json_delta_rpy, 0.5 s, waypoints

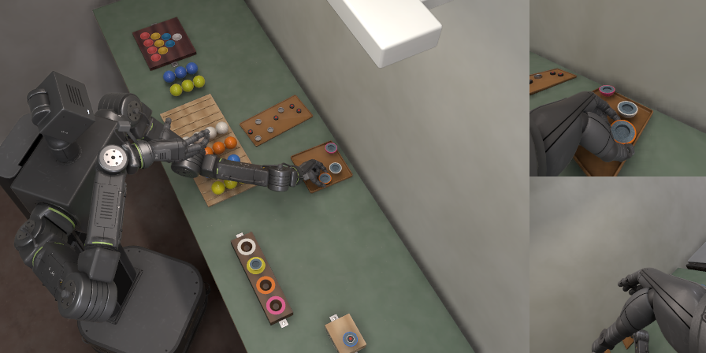R 346 112 585, 2 96 -28, 100 -3 -4, 81, tips 13 -10 103, 18 89 104, 3 90 105, -11 90 102, -24 88 86. L 616 421 26, 70 12 -71, 17 -99 0, 25, tips 12 -13 104, 12 -64 106, 5 -37 62, -8 -34 55, -18 -33 50. Base. Camera 844 -605 1729, -21 48 -85, 94 34 -3

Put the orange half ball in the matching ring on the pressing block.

{"right": {"position": {"x": -0.1, "y": 0.0, "z": 0.0}, "rotation": {"roll": 0.0, "pitch": -0.1, "yaw": 0.0}}, "left": {"position": {"x": -0.1, "y": 0.0, "z": 0.0}, "rotation": {"roll": 0.0, "pitch": -0.1, "yaw": 0.0}, "grip": 0.11, "thumb": {"thumb_x": 1.0, "thumb_y": -5.0, "thumb_z": -0.9}, "index": {"index_x": 1.0, "index_y": 4.8, "index_z": -0.4}, "middle": {"middle_x": 0.0, "middle_y": 0.0, "middle_z": -3.4}, "ring": {"ring_x": 0.0, "ring_y": 0.0, "ring_z": -2.0}, "little": {"little_x": 0.0, "little_y": 0.0, "little_z": -1.5}}, "base": {"forward": 0.2, "left": -0.1, "turn_left": 0.0}}
